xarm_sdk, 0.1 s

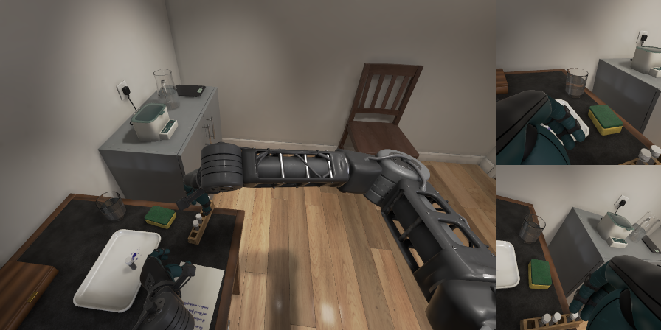R 557 -227 270, -1 0 -100, 99 -12 -1, 33, tips 15 24 124, 24 71 125, 7 71 125, -10 40 66. L 553 -118 137, 31 -60 -74, -91 -41 -5, 54, tips 15 -12 124, 24 -81 125, 7 -81 125, -10 -40 67. Base. Camera 219 -59 731, 53 -52 -67, -71 -71 0
right.set_servo_cartesian([557.0, -227.1, 270.4, -179.7, 0.3, 83.1])
right.set_gripper_position(289)
right.move_thumb(15.2, 23.7, 124.2)
right.move_index(23.7, 71.3, 125.4)
right.move_middle(6.5, 71.5, 125.0)
right.move_ring(-9.7, 40.3, 65.8)
left.set_servo_cartesian([553.2, -117.8, 137.1, -176.2, -42.1, -68.2])
left.set_gripper_position(475)
left.move_thumb(15.0, -12.5, 124.3)
left.move_index(23.7, -81.4, 125.5)
left.move_middle(6.7, -80.9, 125.4)
left.move_ring(-10.2, -40.2, 66.6)
base.move(0.0, 0.0, 0.0)

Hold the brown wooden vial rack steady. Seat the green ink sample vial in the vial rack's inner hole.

right.set_servo_cartesian([586.0, -181.0, 256.4, -180.0, -0.1, 81.6])
right.set_gripper_position(317)
right.move_thumb(15.0, 21.7, 124.5)
right.move_index(23.9, 72.8, 125.5)
right.move_middle(6.0, 72.9, 125.0)
right.move_ring(-10.2, 40.3, 66.6)
left.set_servo_cartesian([571.9, -137.9, 118.5, -177.8, -49.0, -63.5])
left.set_gripper_position(480)
left.move_thumb(15.1, -11.8, 124.5)
left.move_index(23.8, -81.7, 125.5)
left.move_middle(6.8, -81.1, 125.4)
left.move_ring(-10.2, -40.2, 66.7)
base.move(-0.1, 0.0, 0.0)
